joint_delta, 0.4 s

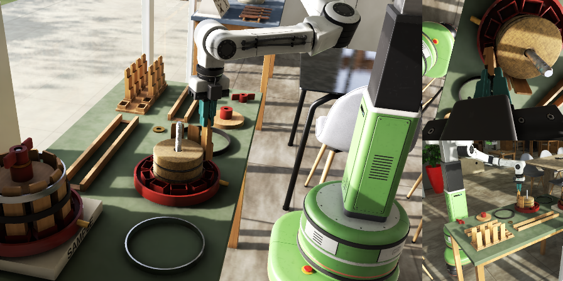R joints -125 67 95 93 -67 -87 -94, 465 438 179, 0 0 -100, 83 56 0, 8. Torso joints 582. Base. Camera 291 1507 692, 13 -88 -47, -98 -18 7

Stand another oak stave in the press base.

R501473519473527527514492 B500500500
